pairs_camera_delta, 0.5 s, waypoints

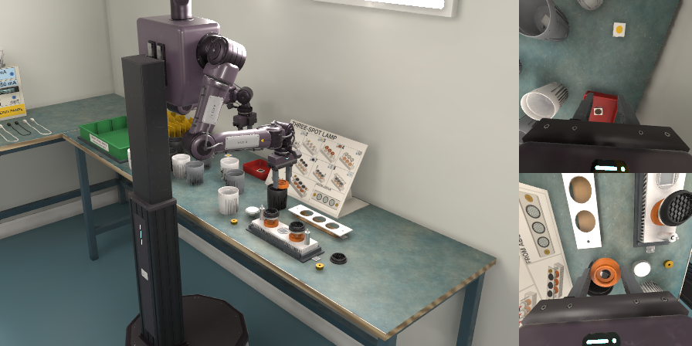R 86 37 2153, 0 92 40, -76 26 -60, 53. L -65 -154 2595, 0 92 40, 68 -29 67, 44. Base. Camera 1018, 0 -92 -40

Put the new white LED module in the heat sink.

R: position x=-1 y=+0 z=+0 rotation rx=-0.1 ry=+0.0 rz=+0.0 grip=-9 | L: position x=-86 y=-42 z=+96 rotation rx=-0.3 ry=+5.5 rz=+2.3 | base forward=+0 left=+0 turn_left=+0.0
